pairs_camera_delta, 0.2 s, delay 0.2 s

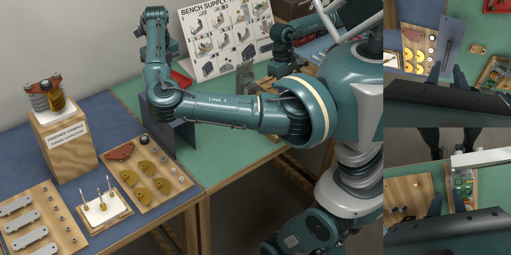R 322 -127 1441, 17 83 53, -77 45 -46, 26. L -91 -155 1313, 4 74 67, 82 -41 40, 30. Base. Camera 1001, -4 -74 -67

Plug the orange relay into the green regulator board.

R: position x=+26 y=-16 z=+15 rotation rx=+3.4 ry=-16.3 rz=-5.0 | L: position x=+0 y=+0 z=+0 | base forward=+0 left=+0 turn_left=+0.0
